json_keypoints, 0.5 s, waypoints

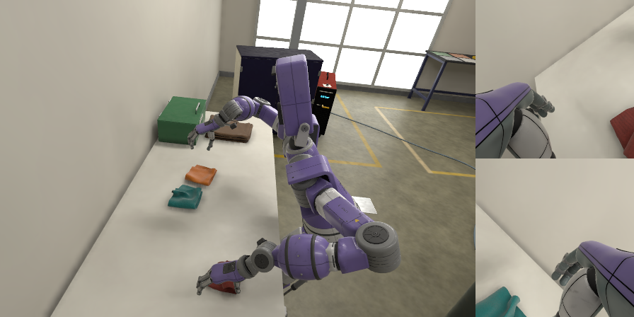R 484 -172 282, 17 5 -98, 95 25 18, 60, tips 15 10 124, 21 84 125, 4 84 125, -12 85 122. L 330 419 133, 9 0 -100, -100 0 -9, 96, tips 15 13 123, 21 -104 125, 4 -106 126, -13 -106 122. Base. Camera 320 989 991, -1 -84 -54, -99 -5 9
{"right": {"points": [463.0, -177.0, 400.5, 445.7, -181.6, 275.3, 521.6, -161.5, 289.5], "thumb": [14.8, 9.5, 124.4], "index": [20.8, 84.3, 125.3], "middle": [3.7, 84.3, 125.3], "ring": [-12.5, 85.3, 121.6]}, "left": {"points": [318.9, 418.3, 252.5, 271.9, 418.7, 127.8, 387.4, 418.5, 138.1], "thumb": [15.0, 12.6, 122.8], "index": [21.2, -104.4, 124.7], "middle": [4.0, -106.4, 125.6], "ring": [-12.8, -106.4, 122.0]}, "base": [0.0, 0.0, 0.000]}

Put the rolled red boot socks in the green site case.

{"right": {"points": [464.4, -176.9, 401.0, 446.9, -181.6, 275.9, 522.7, -160.8, 290.0], "thumb": [15.0, 8.9, 124.4], "index": [20.9, 84.5, 125.3], "middle": [3.7, 85.0, 125.2], "ring": [-12.5, 85.1, 121.6]}, "left": {"points": [318.1, 419.0, 251.3, 271.2, 419.3, 126.6, 386.7, 418.7, 137.1], "thumb": [15.0, 12.1, 123.2], "index": [21.2, -105.7, 124.2], "middle": [4.1, -106.2, 125.5], "ring": [-12.7, -106.6, 122.0]}, "base": [0.0, -70.5, 0.000]}
